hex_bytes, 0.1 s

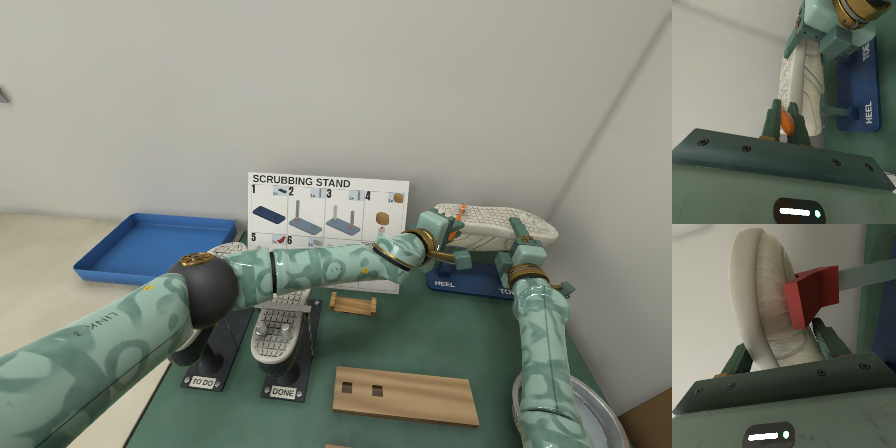R 417 452 511, 19 1 98, 1 100 -1, 76. L 253 384 456, 77 20 60, -12 98 -18, 10. Base. Head 8 39. Camera 1429, 0 63 78, 100 0 0

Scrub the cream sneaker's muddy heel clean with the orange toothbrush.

80080080080080080055584182A762800800800FFF800800800800800
